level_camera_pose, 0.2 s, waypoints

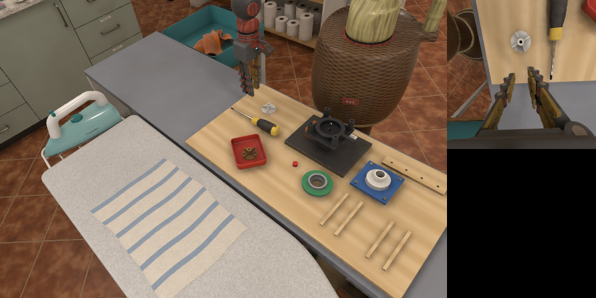R 18 673 862, 1 100 0, -71 0 -70, 28. Camera 747, -9 75 66, 99 12 0
R505668466501600500429500430028

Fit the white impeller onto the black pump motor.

R507668463501600500429500430028
